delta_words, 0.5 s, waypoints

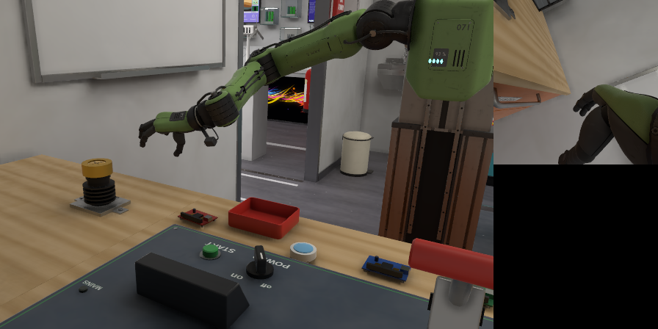R -227 284 1060, -37 76 53, -92 -37 -12, 76, tips 15 1 124, 24 92 126, 6 92 125, -10 40 66. Camera 1185, 1 30 96, 100 -2 0

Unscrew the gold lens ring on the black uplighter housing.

R left 34 up 86 near 103 tipnear 15 cw 5 tipright 4 close 1t500500500i500500500m500500500r500500499
